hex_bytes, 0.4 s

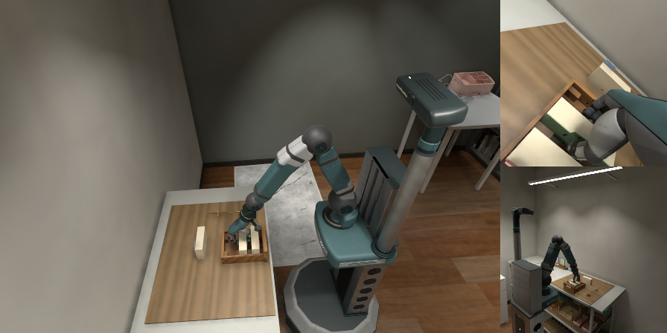R -91 1057 746, 22 97 -2, -97 22 -2, 33, tips 15 23 124, 21 70 125, 4 71 125. Base. Camera 1129, -4 64 76, 100 5 0

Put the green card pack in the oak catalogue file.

8027F07B0800800800A167FF7F38018008008007FE80C800800800800
